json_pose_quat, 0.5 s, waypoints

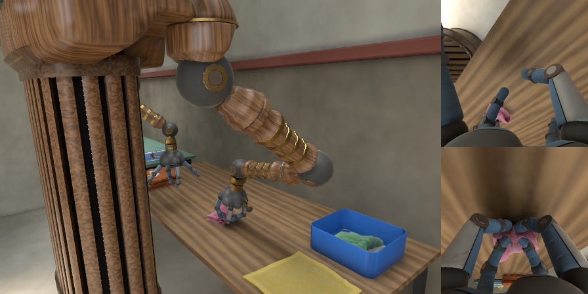R 509 199 21, 2 34 -94, -67 71 24, 21, tips 0 -21 175, 15 -2 172, -1 20 175, -19 0 174. L 418 525 139, 0 0 -100, 14 99 0, 44, tips 0 32 179, 146 0 157, 0 -32 179, -144 0 159. Base. Camera -314 -770 649, 62 76 -22, 77 -64 -4
{"right": {"position": [0.509, 0.199, 0.021], "rotation": [0.072, -0.349, 0.921, 0.159], "gripper": 0.021, "thumb": [0.000, -0.021, 0.175], "index": [0.015, -0.002, 0.172], "middle": [-0.001, 0.020, 0.175], "ring": [-0.019, 0.000, 0.174]}, "left": {"position": [0.418, 0.525, 0.139], "rotation": [0.002, -0.070, -0.998, 0.000], "gripper": 0.044, "thumb": [0.000, 0.032, 0.179], "index": [0.146, 0.000, 0.157], "middle": [0.000, -0.032, 0.179], "ring": [-0.144, 0.000, 0.159]}, "base": [0.000, 0.000, 0.000]}

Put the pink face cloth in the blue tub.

{"right": {"position": [0.509, 0.209, 0.048], "rotation": [0.071, -0.350, 0.921, 0.158], "gripper": 0.006, "thumb": [0.000, -0.014, 0.171], "index": [0.007, 0.000, 0.168], "middle": [0.000, 0.007, 0.168], "ring": [-0.007, 0.000, 0.168]}, "left": {"index": [0.145, 0.000, 0.157], "ring": [-0.146, 0.000, 0.157]}}
